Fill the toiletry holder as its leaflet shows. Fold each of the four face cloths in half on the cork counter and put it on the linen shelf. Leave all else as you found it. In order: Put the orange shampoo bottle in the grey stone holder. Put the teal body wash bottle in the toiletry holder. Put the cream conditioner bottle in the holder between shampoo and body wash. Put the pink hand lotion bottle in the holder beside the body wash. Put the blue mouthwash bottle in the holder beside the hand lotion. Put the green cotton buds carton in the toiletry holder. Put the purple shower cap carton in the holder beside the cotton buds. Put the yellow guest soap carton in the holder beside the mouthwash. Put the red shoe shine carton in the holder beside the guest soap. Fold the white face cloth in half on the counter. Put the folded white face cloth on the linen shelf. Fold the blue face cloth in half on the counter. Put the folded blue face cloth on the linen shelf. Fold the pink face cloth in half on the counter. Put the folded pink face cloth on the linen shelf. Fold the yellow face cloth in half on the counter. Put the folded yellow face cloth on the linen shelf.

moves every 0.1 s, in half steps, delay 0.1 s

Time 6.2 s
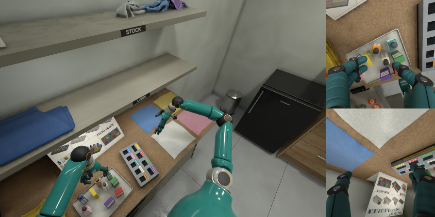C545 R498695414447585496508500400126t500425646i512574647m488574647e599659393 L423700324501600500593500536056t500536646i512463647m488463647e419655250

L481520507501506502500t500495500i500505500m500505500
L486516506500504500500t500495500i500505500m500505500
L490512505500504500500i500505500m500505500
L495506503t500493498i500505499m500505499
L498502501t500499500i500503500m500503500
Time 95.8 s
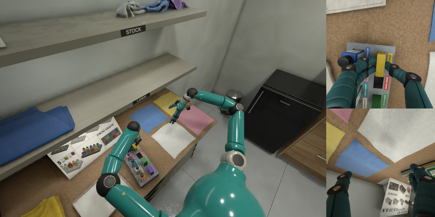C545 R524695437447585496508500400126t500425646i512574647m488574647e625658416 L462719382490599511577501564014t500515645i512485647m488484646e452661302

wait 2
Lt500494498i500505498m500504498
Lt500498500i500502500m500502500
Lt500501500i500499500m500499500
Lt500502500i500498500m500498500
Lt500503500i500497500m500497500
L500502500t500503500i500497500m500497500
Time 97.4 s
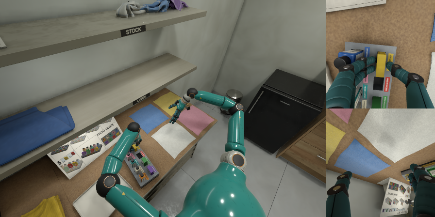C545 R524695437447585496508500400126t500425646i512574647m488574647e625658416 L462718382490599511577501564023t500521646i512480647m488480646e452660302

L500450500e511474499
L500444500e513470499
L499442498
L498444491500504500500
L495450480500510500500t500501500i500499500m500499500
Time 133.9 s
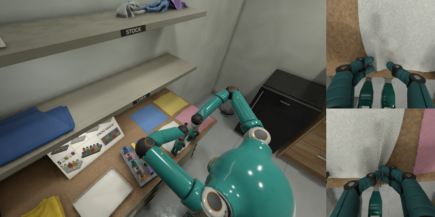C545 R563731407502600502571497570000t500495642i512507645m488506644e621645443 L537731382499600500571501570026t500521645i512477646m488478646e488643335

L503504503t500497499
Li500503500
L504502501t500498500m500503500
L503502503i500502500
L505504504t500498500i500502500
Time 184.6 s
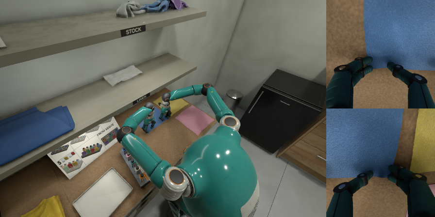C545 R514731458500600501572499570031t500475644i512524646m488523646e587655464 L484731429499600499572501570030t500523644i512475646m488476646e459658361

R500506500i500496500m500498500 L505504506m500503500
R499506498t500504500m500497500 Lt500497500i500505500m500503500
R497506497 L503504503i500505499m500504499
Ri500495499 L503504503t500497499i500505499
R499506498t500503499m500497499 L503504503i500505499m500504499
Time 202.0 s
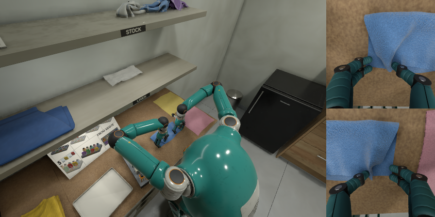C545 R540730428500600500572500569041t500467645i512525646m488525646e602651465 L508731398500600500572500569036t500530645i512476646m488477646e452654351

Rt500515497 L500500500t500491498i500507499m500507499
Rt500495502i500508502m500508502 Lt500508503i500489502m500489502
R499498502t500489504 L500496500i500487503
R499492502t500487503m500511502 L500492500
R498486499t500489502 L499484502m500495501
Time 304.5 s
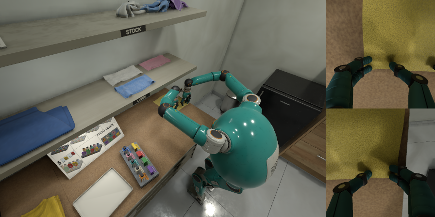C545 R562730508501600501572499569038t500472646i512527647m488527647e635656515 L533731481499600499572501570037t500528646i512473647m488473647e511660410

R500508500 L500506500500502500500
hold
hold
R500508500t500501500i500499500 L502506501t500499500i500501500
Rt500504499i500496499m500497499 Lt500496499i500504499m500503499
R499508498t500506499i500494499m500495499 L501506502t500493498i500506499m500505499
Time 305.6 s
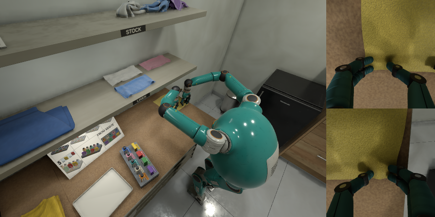C545 R561731507500600501572499569029t500477645i512523646m488523646e634657515 L533731481499600499572501569026t500521644i512477646m488477645e512660411

R500506500i500497500m500497500 L503504503i500504500m500503500
R500506500t500504499i500497500 L503504503t500498500
R500506500m500497499 L503504503t500498500i500503500m500504500
R498506499i500497500m500496500 L503504503t500498500i500503500
R499506498t500503500 L503504503t500498500i500504500
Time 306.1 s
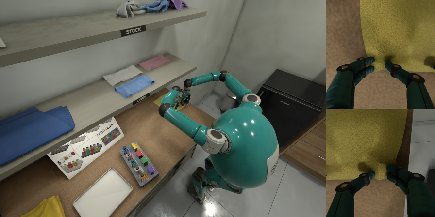C545 R561731507501600501572499569024t500480644i512521646m488521646e633657515 L534731482499600499572501569022t500518644i512479646m488479646e512660411

R499506498m500497500 L503504503t500498500m500504500
Rt500503500i500497500 L505504504t500498500i500504500
R499506498i500497499m500496499 Li500504499m500504499
R497506497t500503499i500496499 L503504503t500498500m500504499
L503504503i500503499m500505499
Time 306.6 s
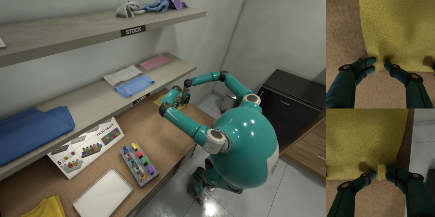C545 R561731507501600501572499569019t500483644i512519645m488519646e633657514 L534731482499600499572501569017t500516644i512483646m488481646e512660412

R499506498t500502500i500497500m500497500 L503504503t500498500i500503500
L503504503
R499506498 L503504503t500498500i500503500
R497506497t500502500i500497500m500497500 L505504504m500503500
Lt500498499
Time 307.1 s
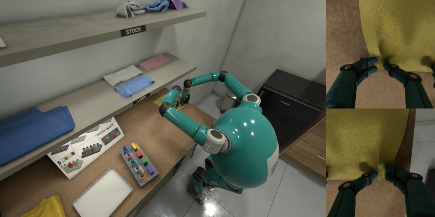C545 R560731506501600501572499569016t500485644i512517646m488517646e632657514 L535731483499600499572501569011t500513644i512486645m488485645e513660412

L503504503i500502500m500502500
R499506498t500502500i500497500m500497500 Lt500499500i500502500m500502500
hold
Ri500496500m500497500
Rt500502499i500496499m500497499 Lt500499500i500501500m500501500
Rt500504499i500494499m500495499 Lt500497500i500502500m500503500
R498506499t500510496i500490497m500490497 Lt500491497i500507498m500508498
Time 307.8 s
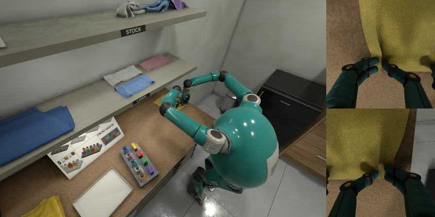C545 R560731506501600501572499569011t500487644i512515646m488515646e632657514 L535732483499600500572501569006t500511643i512488645m488487645e513660413

R497506497t500516493i500486495m500486495 L501502502t500484492i500512495m500513495
R497504497t500514493i500487495m500487495 Lt500485492i500513495m500513495
Rt500512494i500489496 L503500503t500487493
R498502499m500490496 L503500503
R498500499 Lt500487494
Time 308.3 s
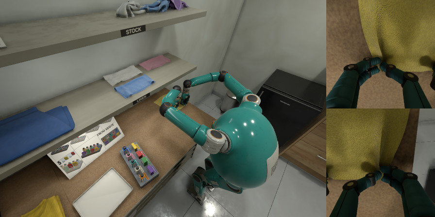C545 R559731505501600501572499569000t500494641i512507644m488507643e632657514 L536732483499600499572501569000t500506642i512492644m488492644e514660413

Ri500490496 L502498501m500510496
R500498500e498492499 Li500511496
Rt500512494 Lt500487493i500512495m500511495e501494502
hold
Lt500486493m500512495
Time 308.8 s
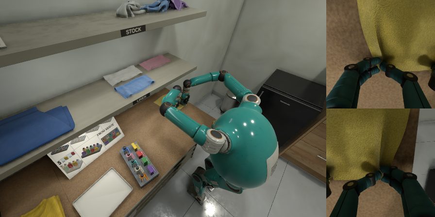C545 R559730505501600501572499569000t500494641i512507644m488507644e631656514 L536731483499600499572501569000t500506642i512492645m488492644e514659413

Ri500490496m500490496 L500502500
hold
R500498500t500512494 L500498500
R500494500 L501492498i500513495
R501486498499498502500i500489496 L501486496500498500500
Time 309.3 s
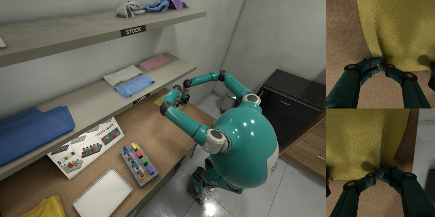C545 R559730505501600501572499569000t500494642i512507644m488507644e632656514 L536731483499600499572501569000t500506643i512492645m488492645e514659413

R502480494t500513494 L504482493501498498500
R506478487i500489495m500489495 L508478486t500485492
R511478478i500489495 L512476479i500513494m500512495
R515478469t500513493i500488495 L515478469
R520480460498500499500m500488495 L520480458
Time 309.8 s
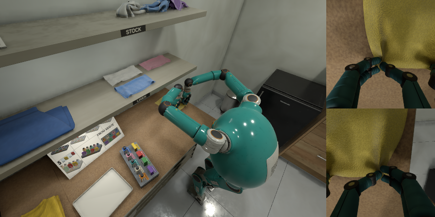C545 R561724501500600501572500570000t500495642i512507645m488507644e634652514 L539725479500600500572500570000t500506643i512492645m488493645e511655410

R524480455 L524480453
R526480453t500514493 L526480453
R526480453 L526480453
R524480453 L524480453500500500500
R524480453i500487494 L524480453
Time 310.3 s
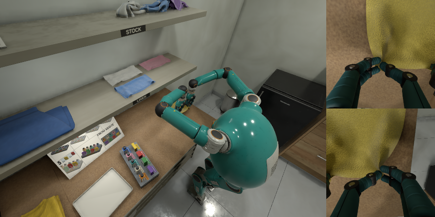C545 R568719488500600500571500570000t500495643i512507645m488507645e637649515 L545719466500600500572500570000t500506643i512492645m488493645e506651402

R526480453m500487494 L526480453
R526476453e505478497 L525476455e492476479
R524470455e504474495 L524470455e495472482
R521464456e505474497 L523464457
R522458459t500515492e501476496 L522460459
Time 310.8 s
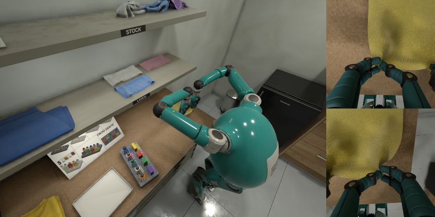C545 R575712476500600500572500570000t500495643i512507645m488507645e639643514 L552712453500600500572500570000t500506643i512492645m488493645e503645396

R521452462e504472493 L521452462e501484490
R519450462e504468493 L521450462e499466481
R519450462 L519452462
R519448462 L519448462
R521452462 L521452462
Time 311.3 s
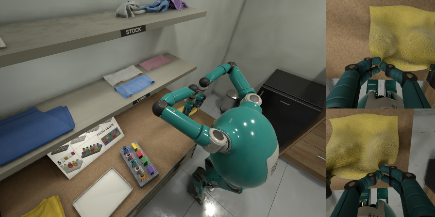C545 R581698465500600500572500570000t500495643i512507645m488507645e639635512 L558699443500600500572500570000t500506643i512492645m488493645e503636391

R521450464 L521450464
R521450464 L521450464
R519450462 L521450462
R519450462 L521452462
R521450464e503462482 L519450462
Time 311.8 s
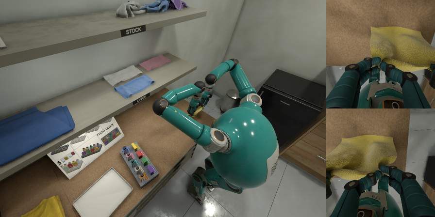C545 R586684455500600500572500570000t500495643i512507645m488507645e639627509 L564685433500600500572500570000t500506643i512492645m488493645e504628386

R521450464 L521450464e510464480
R519450462 L521450462
R518454466 L518454466
R514466475 L514466475
R509478484 L509478484
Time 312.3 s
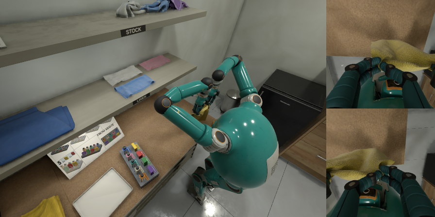C545 R592672446500600500571500570000t500495643i512507645m488507645e639618504 L569673424500600500571500570000t500506643i512492645m488493645e507620381

R504490493
hold
hold
hold
hold
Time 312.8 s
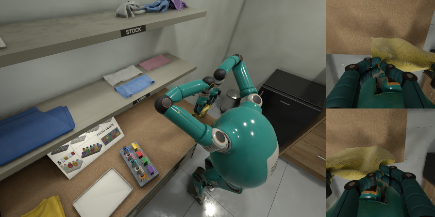C545 R592671445500600500571500570000t500495643i512507645m488507645e639617503 L569672423500600500571500570000t500506643i512492645m488493645e507620381

hold
hold
hold
hold
hold
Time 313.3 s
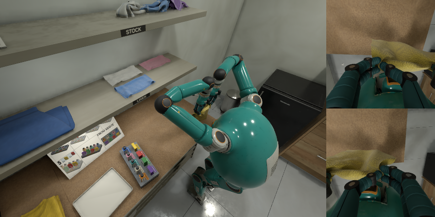C545 R592671445500600500571500570000t500495643i512507645m488507645e639617503 L569672423500600500571500570000t500506643i512492645m488493645e507620381

hold
hold
hold
hold
hold
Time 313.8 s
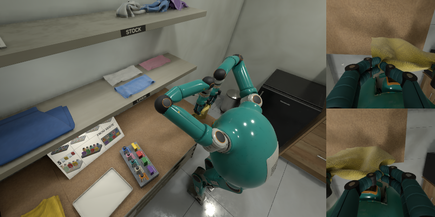C545 R592671445500600500571500570000t500495643i512507645m488507645e639617503 L569672423500600500571500570000t500506643i512492645m488493645e507620381

hold
hold
R500502500
R498508501 L499508502
R495516503 L497516503
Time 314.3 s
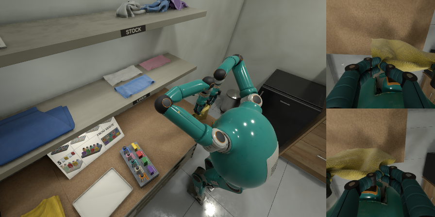C545 R592672445500600500571500570000t500495643i512507645m488507645e639617504 L569672423500600500571500570000t500506643i512492645m488493645e507620381

R492526506 L494526507
R488532511 L489532509
R485532516 L483532516
R479528521 L479528521
R476526524 L476524524
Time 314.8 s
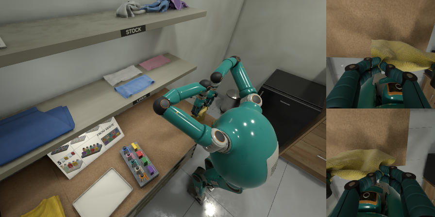C545 R588679449500600500571500570000t500495643i512507645m488507645e637622506 L566680426501600500572500570000t500506643i512492645m488493645e504625382

R476524526 L474522526
R473522528 L474522526e496512501
R473522528 L473522528
R474522526 L473522528501498502500
R474522526501498502500e497510503 L474522526
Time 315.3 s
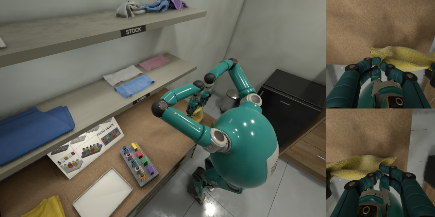C545 R581685456501600500571500570000t500495643i512507645m488507645e635628508 L558686434500600500571500570000t500506643i512492645m488493645e503629383

R476522526 L476522526502500501500
R476522526 L476522526
R474524526 L476522526502500501500
R474524526501500502500 L474524526501500502500
R476522526 L476524526
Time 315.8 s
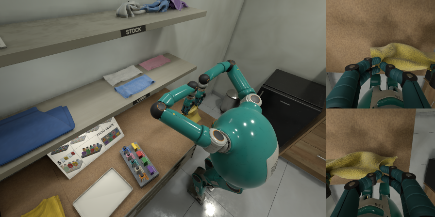C545 R574692463499600500571500571000t500495643i512507645m488507645e634632509 L551692441499600501571500570000t500506643i512492645m488493645e501635385

R476524526503500503500 L476524526501500502500
R476524526 L476524526504500501500
R476524526 L474524526
R474524526 L474524524501500502500
R474524524501500502500 L476522526e501510511
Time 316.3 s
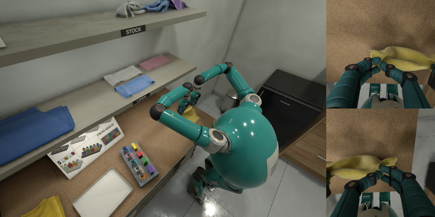C545 R567698470498600502571500571000t500495643i512507645m488507645e631637510 L544699448498600502571500570000t500506643i512492645m488493645e500639387

R476524526503500503500 L476524526503500503500e500506506
R476524526505500504500 L476524524505500504500
R476526524505500504500 L474524524
R476524524503500505500 L476524526503500503500
R476524526503500505500 L476524526505500504500
